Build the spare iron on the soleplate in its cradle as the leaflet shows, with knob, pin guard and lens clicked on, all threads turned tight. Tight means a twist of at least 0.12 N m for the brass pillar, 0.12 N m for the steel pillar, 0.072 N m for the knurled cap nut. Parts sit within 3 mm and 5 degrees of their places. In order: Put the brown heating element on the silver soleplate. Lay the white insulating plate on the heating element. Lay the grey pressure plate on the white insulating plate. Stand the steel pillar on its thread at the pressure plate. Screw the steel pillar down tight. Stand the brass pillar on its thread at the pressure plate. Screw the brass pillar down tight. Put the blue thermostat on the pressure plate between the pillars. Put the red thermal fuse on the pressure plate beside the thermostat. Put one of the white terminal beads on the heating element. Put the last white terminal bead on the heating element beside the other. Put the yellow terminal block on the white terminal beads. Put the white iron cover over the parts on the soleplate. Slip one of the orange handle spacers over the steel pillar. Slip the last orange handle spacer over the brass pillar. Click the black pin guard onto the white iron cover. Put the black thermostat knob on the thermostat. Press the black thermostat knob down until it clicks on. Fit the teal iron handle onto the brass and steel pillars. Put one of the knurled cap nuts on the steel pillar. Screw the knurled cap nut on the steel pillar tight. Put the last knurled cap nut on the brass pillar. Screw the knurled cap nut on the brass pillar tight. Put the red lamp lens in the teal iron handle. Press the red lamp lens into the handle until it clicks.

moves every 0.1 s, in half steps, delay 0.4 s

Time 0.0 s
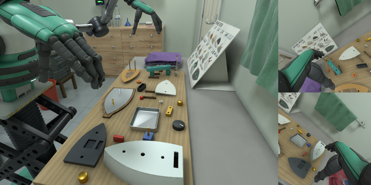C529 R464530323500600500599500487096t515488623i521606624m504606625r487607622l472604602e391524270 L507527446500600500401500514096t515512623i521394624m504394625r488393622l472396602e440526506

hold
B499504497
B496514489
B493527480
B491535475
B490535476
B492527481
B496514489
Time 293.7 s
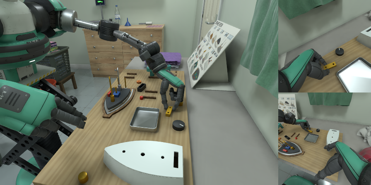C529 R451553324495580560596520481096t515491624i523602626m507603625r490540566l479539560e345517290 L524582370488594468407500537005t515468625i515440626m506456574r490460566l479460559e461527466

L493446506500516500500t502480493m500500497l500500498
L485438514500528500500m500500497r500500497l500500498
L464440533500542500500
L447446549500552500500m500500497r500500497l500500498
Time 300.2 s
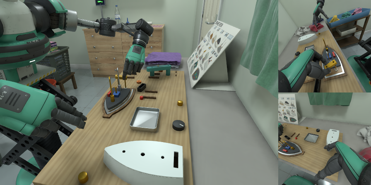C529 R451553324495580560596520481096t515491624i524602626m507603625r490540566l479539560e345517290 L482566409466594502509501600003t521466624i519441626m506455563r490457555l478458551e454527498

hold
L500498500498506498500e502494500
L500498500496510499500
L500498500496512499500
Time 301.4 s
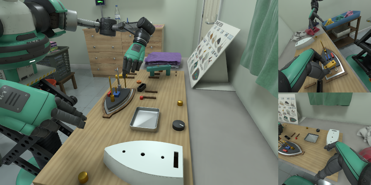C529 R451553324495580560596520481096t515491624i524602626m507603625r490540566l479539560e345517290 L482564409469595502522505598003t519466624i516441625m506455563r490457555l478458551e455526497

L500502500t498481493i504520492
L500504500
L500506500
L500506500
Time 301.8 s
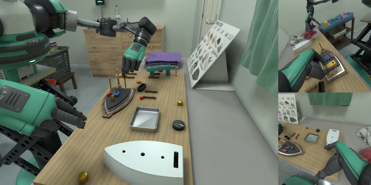C529 R451553324495580560596520481096t515491624i523602626m507603625r490540566l479539560e345517290 L482564409470595503531507595003t519466624i516441625m506455563r490457555l478458551e455527495

L500508500
L500510500
L498512500
hold
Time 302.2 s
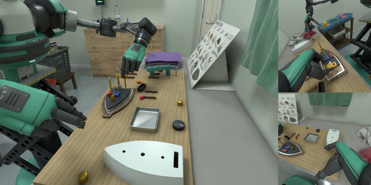C529 R451553324495580560596520481096t515491624i523602626m507603625r490540566l479539560e345517290 L482564409470595503531507595003t516466624i519441626m506455563r490457555l478458551e455527494

Lt502482494
hold
hold
L500504500
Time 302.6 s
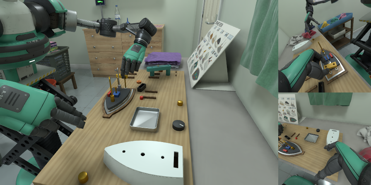C529 R451553324495580560596520481096t515491624i523602626m507603625r490540566l479539560e345517290 L482565408470595502531507595003t516466624i519441626m506455563r490457555l478458551e455527494

L500496500
L500494500
L500492500t503481493
hold
hold
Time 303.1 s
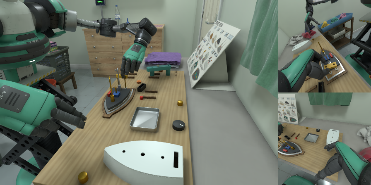C529 R451553324495580560596520481096t515491624i523602626m507603625r490540566l479539560e345517290 L482565408470595503531507595003t516466624i519441626m506455563r490457555l478458551e456527494

hold
hold
L498500502500496500500t504481493
L498500502502490500500
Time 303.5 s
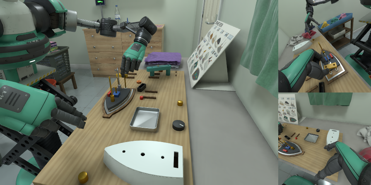C529 R451553324495580560596520481096t515491624i523602626m507603625r490540566l479539560e345517290 L482563408470595503531507595003t516466624i519441626m506455563r490457555l478458551e456527494

L498500502504486501500
L498500500504486501500
L500500500502486502500
L500500500502486502500t505481493
L498498500504486501500
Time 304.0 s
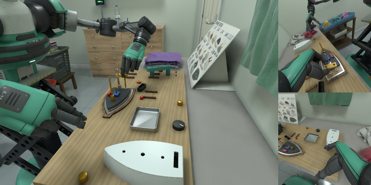C529 R451553324495580560596520481096t515491624i524602626m507603625r490540566l479539560e345517290 L482564409470595502527506596003t516466624i519441626m506455563r490457555l478458551e455527495

L498500502504486501500e497490513
L498500502504486501500
L498500502502488502500
L498500500502492500500
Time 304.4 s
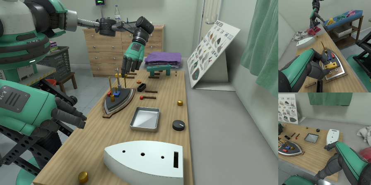C529 R451553324495580560596520481096t515491624i524602626m507603625r490540566l479539560e345517290 L482564409469595501516504599003t517466624i519441626m506455563r490457555l478458551e454527498

L500502500
L500504500
L500506500
L500506500
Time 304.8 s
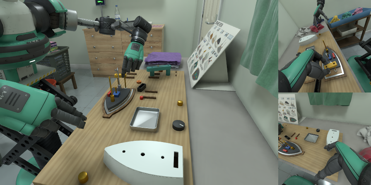C529 R451553324495580560596520481096t515491624i524602626m507603625r490540566l479539560e345517290 L481564409468595501507501600003t519466624i519441626m506455563r490457555l478458551e453525500

L500506500
L500508500
L500510500
hold
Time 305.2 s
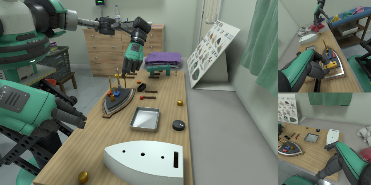C529 R451553324495580560596520481096t515491624i524602626m507603625r490540566l479539560e345517290 L481565409468595501506501600003t519466624i519441626m506455563r490457555l478458551e453525501

hold
hold
L498498500
L500496500
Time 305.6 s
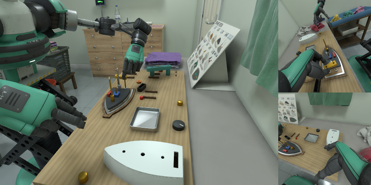C529 R451553324495580560596520481096t515491624i523602626m507603625r490540566l479539560e345517290 L482566409468595501506501600003t519466624i519441626m506455563r490457555l478458551e453526500

L500494500
L500492500
hold
hold
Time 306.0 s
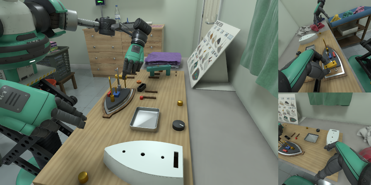C529 R451553324495580560596520481096t515491624i524602626m507603625r490540566l479539560e345517290 L482566409468595501506501600003t519466624i519441626m506455563r490457555l478458551e453526500

hold
L500498500498506500500
L500496500496512499500
L498496500496514499500
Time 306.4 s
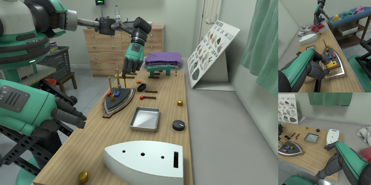C529 R451553324495580560596520481096t515491624i523602626m507603625r490540566l479539560e345517290 L482565409468595501506501600003t519466624i519441626m506455563r490457555l478458551e453526500

L498496500496514499500
L500496500496514499500
L500498500496512499500
L500500500498508500500
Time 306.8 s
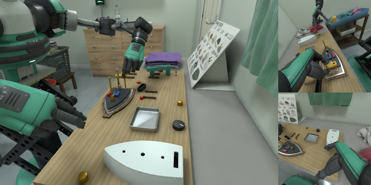C529 R451553324495580560596520481096t515491624i523602626m507603625r490540566l479539560e345517290 L482564409469595501512503599003t519466624i519441626m506455563r490457555l478458551e453526499

L498502500
L498502500
L500506500
L500506500t501481493
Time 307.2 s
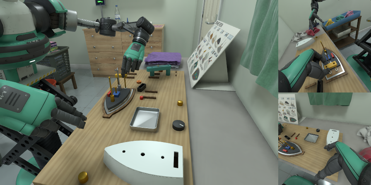C529 R451553324495580560596520481096t515491624i524602626m507603625r490540566l479539560e345517290 L482564409469595501521506598003t519466624i519441626m506455563r490457555l478458551e454527498

L500506500
L500506500
L500506500
hold
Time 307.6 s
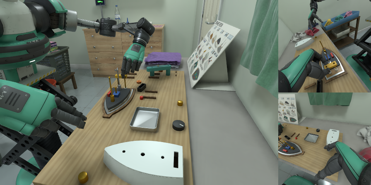C529 R451553324495580560596520481096t515491624i524602626m507603625r490540566l479539560e345517290 L482565409469595502522505597003t519466624i519441626m506455563r490457555l478458551e454527497

hold
hold
L498514500
L498528500
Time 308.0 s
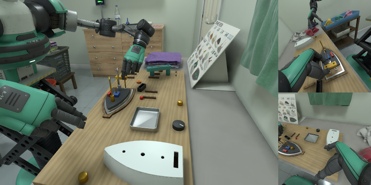C529 R451553324495580560596520481096t515491624i523602626m507603625r490540566l479539560e345517290 L482566409469595502522506597003t518466624i519441626m506455563r490457555l478458551e454528497

L500538500
L502540500
L500534500e496506501
L498524500
L500512502
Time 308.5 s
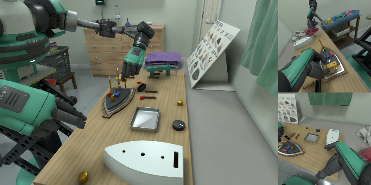C529 R451553324495580560596520481096t515491624i523602626m507603625r490540566l479539560e345517290 L481569409469595502522505597003t518466624i519441626m506455563r490457555l478458551e454529497

hold
hold
hold
R514504497496510499500t500497499i500504499m500503500 Lt501490497i500511496
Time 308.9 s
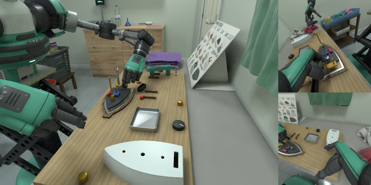C529 R451553324495580560596520481096t515491624i524602626m507603625r490540566l479539560e345517290 L482576409469595502522506597003t518466624i519441626m506455563r490457555l478458551e453531496

R527508494490522500500e513478493 L500500500t500499500i500500501
R539512491486532501500e524466490 L500498500t500501500i500499500
R549514491484540502500 L500498502t500501500i500498500
R555514490480548504500 L500496502t500502500i500498499
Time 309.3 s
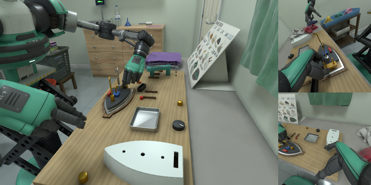C529 R451553324496580559596520480096t515491624i524602626m507603625r490540566l479539560e345517290 L482577409469595501522506597003t518466624i519441626m506455563r490457555l478458551e453531496

R559518491477554507500 L500492500t500502500i500498500
R561516490477558507500 L500476500t499504500i499495500m500501504r500502504l500501503
R562516492477558509500 L500458500t498503500i497496500m500500506
R562516492478558511500 L500438500t498502500m500500506r500502507l501502506
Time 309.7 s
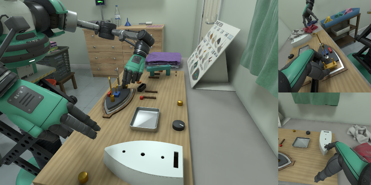C529 R461556322509586550587518454096t515488623i524605624m507606625r490540566l479539560e350511288 L482577409469595502522506597007t518468624i519439626m506455563r490457555l478458551e453531496

R561516490479560515500 L500422500500498500500m500500506r500500504l500501504
R561518490482560518500 L500406502500494500500t499500500m500501504r500501503l500500502
R563518490484558520500 L501404512500490500500t499500500i499500500m500501504r500500502l500500502e502460520
R563518490486556520500 L507432550502474498500
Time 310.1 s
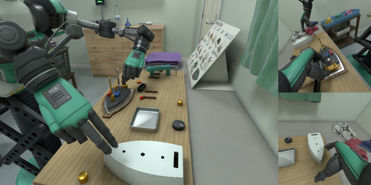C529 R472560319518593532564514424096t515488623i524605624m507606625r490540566l479539560e370501286 L482572409469595501522506597012t517472625i518435626m506455566r490458558l478459553e454529497

R563518490488554521500 L513468587502458498500r500500502
R557514491492548518500 L518492607502448500500i500501499m500500501r500500502l501500502
R550514493495540515500 L519502611502444500500
R541512491496530511500 L519506611504442499500r500501501
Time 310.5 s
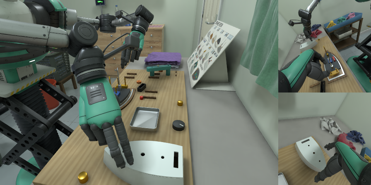C529 R488565316514599509519506402096t515488623i524605624m507606625r490540566l479539560e399493296 L482551411470595500515505599012t516472625i516434626m507456573r490459563l478460557e455522499

R531508491498522509500 L518506609504442499500
R515504495 L516506607504444499500
L515506603504446499500
L514506591504454499500
